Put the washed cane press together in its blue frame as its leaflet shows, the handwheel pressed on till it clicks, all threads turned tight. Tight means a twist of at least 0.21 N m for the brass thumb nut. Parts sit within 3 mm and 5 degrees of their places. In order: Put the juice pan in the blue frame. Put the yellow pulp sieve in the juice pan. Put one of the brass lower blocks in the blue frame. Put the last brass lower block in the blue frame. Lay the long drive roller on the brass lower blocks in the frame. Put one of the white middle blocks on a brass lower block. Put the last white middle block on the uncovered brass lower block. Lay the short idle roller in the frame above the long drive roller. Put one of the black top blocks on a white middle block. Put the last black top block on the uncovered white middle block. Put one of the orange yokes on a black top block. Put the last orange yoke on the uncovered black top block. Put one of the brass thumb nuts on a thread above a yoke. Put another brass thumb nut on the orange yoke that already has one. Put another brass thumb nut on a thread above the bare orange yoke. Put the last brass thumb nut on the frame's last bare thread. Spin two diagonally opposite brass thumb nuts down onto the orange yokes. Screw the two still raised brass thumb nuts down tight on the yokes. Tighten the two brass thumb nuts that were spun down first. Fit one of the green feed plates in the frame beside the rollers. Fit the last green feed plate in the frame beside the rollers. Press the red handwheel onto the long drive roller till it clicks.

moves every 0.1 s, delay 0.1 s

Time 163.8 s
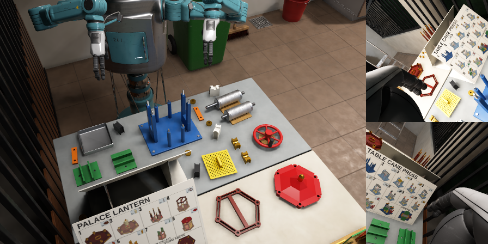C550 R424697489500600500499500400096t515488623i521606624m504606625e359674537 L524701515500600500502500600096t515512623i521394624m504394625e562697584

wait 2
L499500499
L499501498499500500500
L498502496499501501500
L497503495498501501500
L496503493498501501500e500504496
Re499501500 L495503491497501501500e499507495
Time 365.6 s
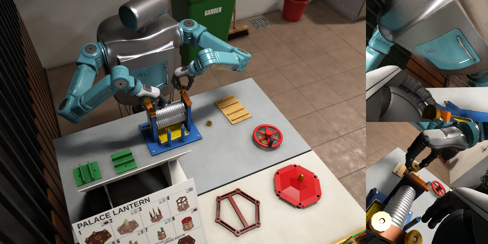C550 R467743480500600500598500520046t515516624i521577625m504577625e387737470 L500745511498600499593501463020t516472624i522438626m504436626e563733543

L500504500
L500505500
L500505500
L500505500
L500505500
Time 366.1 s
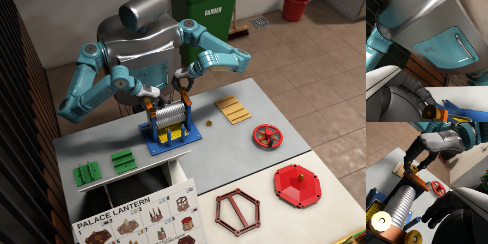C550 R467743480500600500598500520046t515516624i521577625m504577625e387737470 L500748511498600499593501463020t516472624i522438626m504436626e564735544

L500503500
R500500500 Li499509497m501508497
Lt501482494i499510496m501508496
Lt501480494i499512496m501509496
L500500500t501479493i499512496
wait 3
Lt501482495i499510497m500508497
Lt500492498i500504499m500503499
Lt500501500i500499500m500499500
Lt500501500i500499500
Lt500502500i500498500m500498500
Lt500502500i500498500m500498500
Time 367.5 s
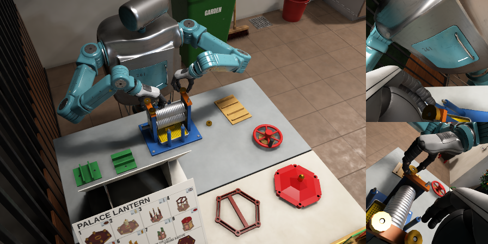C550 R467743480500600500598500520046t515516624i521577625m504577625e387737470 L500748511498600499593501463024t516475624i521436626m504434625e564735544

Lt500504500i500495500m500495500
Lt500509500i500489500m500490500
Lt500507500
hold
Lt500501500
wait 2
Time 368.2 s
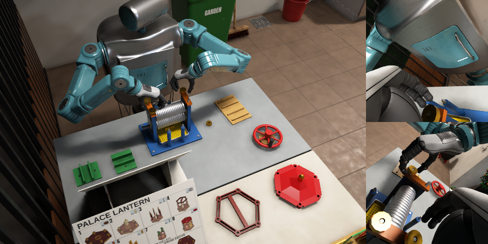C550 R467743480500600500598500520046t515516624i521577625m504577625e387737470 L500748511498600499593501463043t515482624i521424626m504424626e564735544

L500492500
L501482500t500501500i500499500m500499500
L508473499500496500500t500502500i500498500m500498500
L519469498501492500500
L534485497501490500500
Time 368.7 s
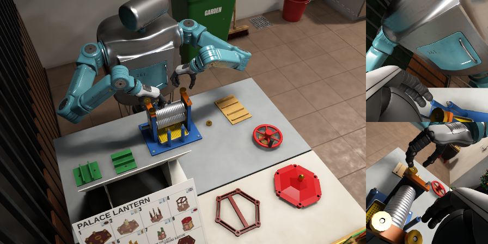C550 R467743480500600500598500520046t515516624i521577625m504577625e387737470 L502740511498600499594501466045t515483624i521423626m504423626e564731543

L546509495500488500500
L548531495500487500500
L542544496501487499500e519521535
L532553497501488499500e515521534
L525557498500488499500
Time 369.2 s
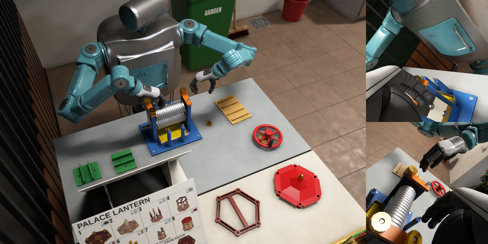C550 R467743480500600500598500520046t515516624i521577625m504577625e387737470 L524751509499600500599501488046t515484624i521423626m504422626e573736557

L519558499500488499500
L513556499500488499500
L508551499500489499500
L504544499500491500500
L502534500500494500500
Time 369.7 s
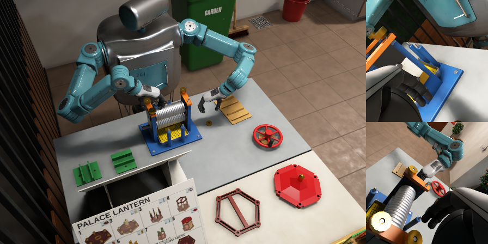C550 R467743480500600500598500520046t515516624i521577625m504577625e387737470 L532780508500600500600500509046t515484624i521423626m504422626e576747572

L501525500500496500500
L500514500
L500505500
hold
hold
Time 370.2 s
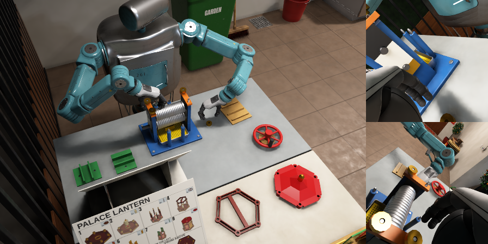C550 R467743480500600500598500520046t515516624i521577625m504577625e387737470 L532790508499600500599501514046t515484624i521423626m504422626e576752575

L500509500
L500519500e500503502
L500525500
L500525499
L499522500
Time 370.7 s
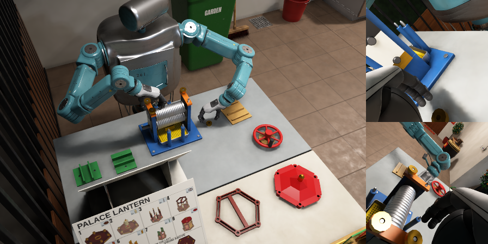C550 R467743480500600500598500520046t515516624i521577625m504577625e387737470 L532798508499600501599500514046t515484624i521423626m504422626e576753576

L500516500t500496500i500503500m500503500
L500508500t500494500i500505500m500506500
L500503500i500505500
Lt500495500i500506500m500506500
Lt500496500i500506500m500506500
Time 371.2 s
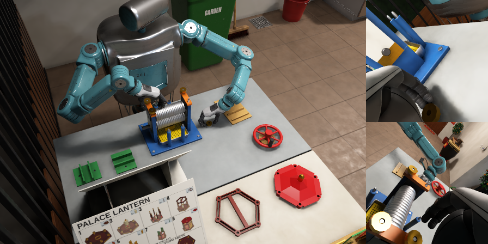C550 R467743480500600500598500520046t515516624i521577625m504577625e387737470 L532803508499600500599500514037t515480624i521427626m504428626e575756576

Lt500496500i500506500m500506500
Lt500495500i500506500m500506500
Lt500495500i500506500m500506500
Lt500494500i500506500m500506500
Lt500497500i500506500m500503500
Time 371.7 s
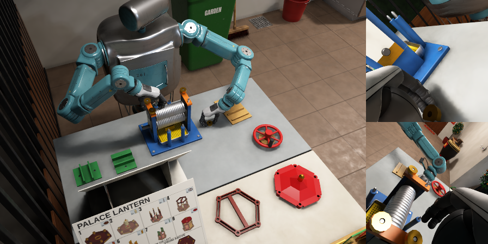C550 R467743480500600500598500520046t515516624i521577625m504577625e387737470 L532803508500600500599500514024t515475625i521436626m504436626e575756576

Lt500494499i500503499m500502499
Lt501486496i499507497m500504498
Lt501478493i499512495m500507497
Lt502477493i499513495m500507497
Lt501481494i499512496m501508497
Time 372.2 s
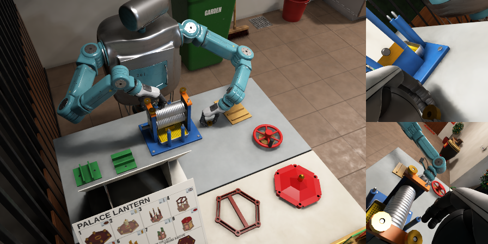C550 R467743480500600500598500520046t515516624i521577625m504577625e387737470 L532803508500600500599500514020t516473624i521438625m504437626e575756576

Lt500485496i499510497m501507497
hold
hold
L500490500
L500479500
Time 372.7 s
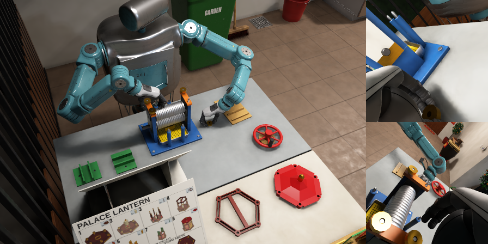C550 R467743480500600500598500520046t515516624i521577625m504577625e387737470 L532803508500600501599500514020t516473624i521438625m504437626e575756576

L499465499
L498455499
L496445498
L493439497
L489437495e500475480
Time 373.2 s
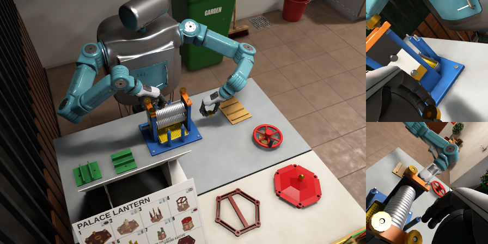C550 R467743480500600500598500520046t515516624i521577625m504577625e387737470 L531780508500600500599500514020t516473624i521438625m504437625e576750574

L485438494e498473476
L480440492
L475442489
L470446487
L466454486
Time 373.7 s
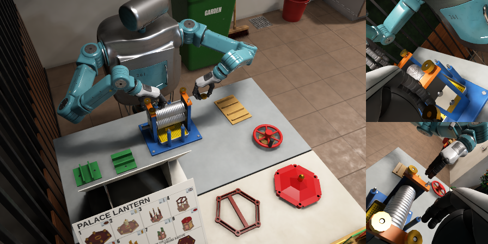C550 R467743480500600500598500520046t515516624i521577625m504577625e387737470 L521748503500600500599500514020t516473624i521438625m504437625e574736560

L465472486
L468491486
L480507491
L492515496
L498512499t499484496i500510497
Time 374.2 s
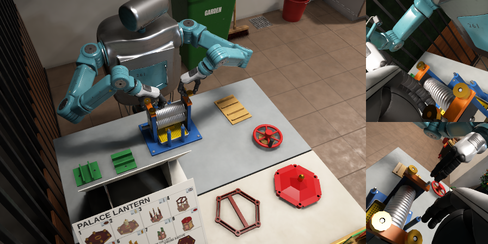C550 R467743480500600500598500520046t515516624i521577625m504577625e387737470 L506740497500600501599500514020t516473624i521438625m504437625e565729545

hold
hold
hold
hold
L499502500
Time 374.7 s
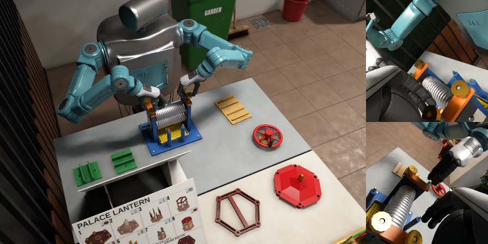C550 R467743480500600500598500520046t515516624i521577625m504577625e387737470 L506742497500600500599500514020t514474625i522439625m504437626e566731546

L498504500499500500500e503500504
L499505501
L500505501t502484496
L500505500
L500503499
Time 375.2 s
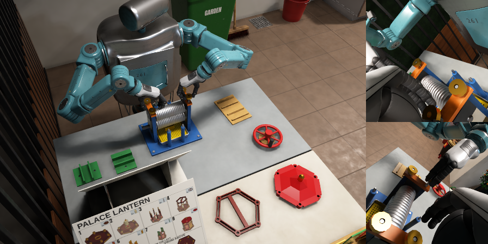C550 R467743480500600500598500520046t515516624i521577625m504577625e387737470 L505745497500600500599501514020t515474625i522439625m504437625e566732547

L500502500
L500503500
L500504500
L500504500
L500504500
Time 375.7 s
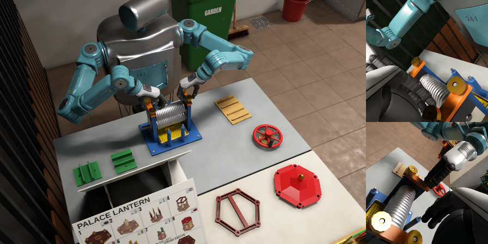C550 R467743480500600500598500520046t515516624i521577625m504577625e387737470 L505747497500600499599501514020t515474625i522439625m504437625e566733547

L500505500
L500506500
L500505500
hold
Lt501481495i499510497
Lt502479494i499511496m500508497
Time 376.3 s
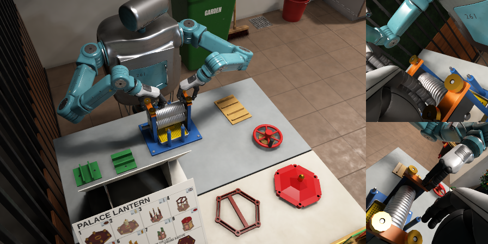C550 R467743480500600500598500520046t515516624i521577625m504577625e387737470 L505749497499600499599501514020t515473625i522439625m504437625e567734548

Lt502477493i499513496
L500500500
hold
Lt502478493m501509497
hold
Rt500503500i500499500m500498500 Lt502481494i499511496m501507497
R500497500500506500500t500504500m500499500 Lt501492499i499504499m500503499
R500494500500513500500t501510499i499495500m500497500 Lt500501500i500499500m499500500
R500494500500517500500t500502500i500497500m500497500 Lt500501500i500499500m499499500
R500497500500518500500t500506499i500496500 Lt500501500i500498500m500498500
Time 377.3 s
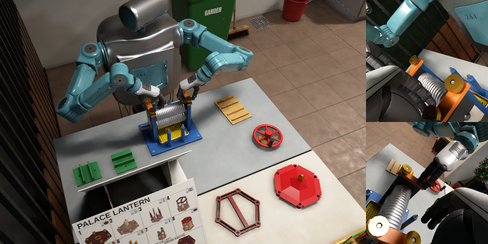C550 R467741480500600500600500505036t516523624i521574625m504575625e386735470 L505748497499600499599501514023t515475625i522437626m503436626e567734547

R500502500500514500500t500497500i500499500 L500493500t500502500i500498500m500497500
R500507500500509500500 L500484501500499500500t500501500i500499500m500499500
R500506500500505500500i500501500 L499481502500493500500t500505500i500492500m500493500
L498483504500486500500t500505500i500491500m500492500
L497485510500479500500t500503500i499492500
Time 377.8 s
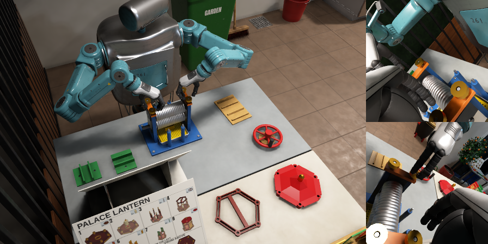C550 R467743480500600500599500489038t515520624i521573625m504573625e385735470 L505742498500600500597500524034t515479625i522431626m503430626e567730548

R500500500 L494489516500474500500
L492494520500471500500
L491498522501470501500
L492502520501473501500
L494505516500477501500
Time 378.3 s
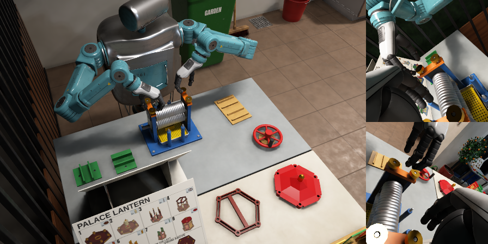C550 R467743480500600500599500489038t515520624i521573625m504573625e385735470 L501739507500600500576500565038t515480625i521427626m503426626e572726556

L496508510500483500500e504492509
L498510505501489500500
L499507502
hold
L500501500500500500500
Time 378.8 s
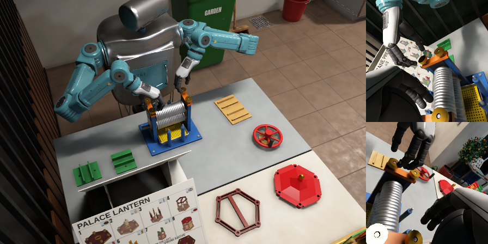C550 R467743480500600500599500489038t515520624i521573625m504573625e385735470 L500742511500600500560500580038t515480625i521427626m503426626e574723560

hold
hold
R500506500 L500506499
R500513500 L500513500
R500516500 L500516500
R500515500t500501500i500499500m500499500 L500515500t500496500i500503500m501503500
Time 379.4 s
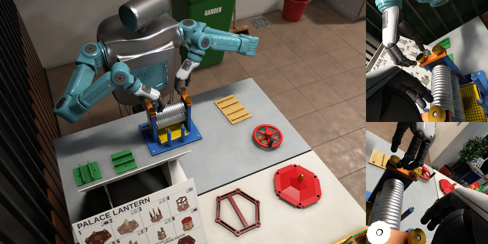C550 R467746480500600500599500489038t515520624i521573625m504573625e384736470 L500746511500600500560500580038t515480625i521427626m503426626e574725560

R506509503 L500508493t500496499i500503499m501502499
R514502507t500508499i500495499m500497499 L499501484t501488498i500508499m501505499
R517498507t500503500i500497500m500497500 L498499482t500499500i500502500m500501500
R516499505t501510499i500496500m500498500 L497499484t500486498i500506499m500504499
R514499499t500521496i500492498m500496499 L493500487t503475494i500510497m500506498
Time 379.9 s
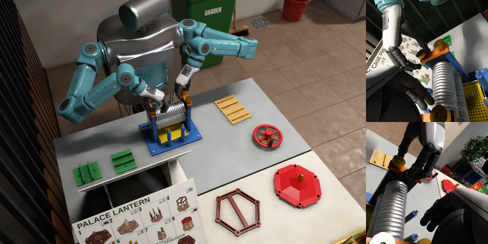C550 R472749483499600500599501489039t517516625i521570625m504570625e387738470 L500749506500600501560499580036t513482625i521433625m504430625e573727558

R512499493t500531492i499486496m500493498 L489500490t505469491i499514495m500508497
R509500489t498527492i499486496m500492498 L486499496t505500500i500495501m500499501
R505500488t496491502i500506502m500502501 L486499501t503513504
R501500489 L489500505t499517505
R497500489 L492501510t500510502
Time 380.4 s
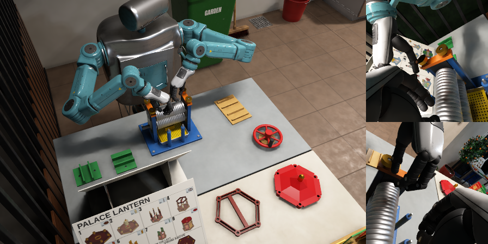C550 R477749478500600500599500489010t516538621i520561623m504565624e392738470 L494748502500600500560500580019t515467623i521433625m504432625e570727552

R492500491 L496501514t501510502
R488500495t499492502 L501501515t501512502
R486501500t499490502 L507501513t501515503
R486501506t501488503 L511502510t498517503
R490501510t503488502 L515502505t495517502
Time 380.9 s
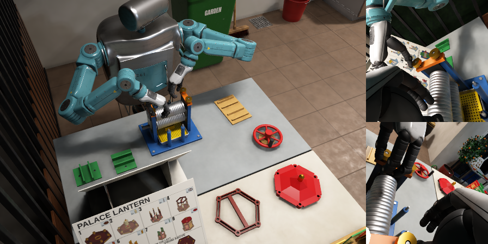C550 R472748475500600500599500489024t511530623i521568625m504569625e388738470 L493748508500600500560500580023t521469624i521431625m504431625e571726553

R494501514t506490502 L516501500t492513501
R500501515t508494501 L514500495t491507500
R505500514t510500500 L510500490t491501499
R509500511t509505500 L504500488t495497499
R512500507t507510499 L500500488t498494499
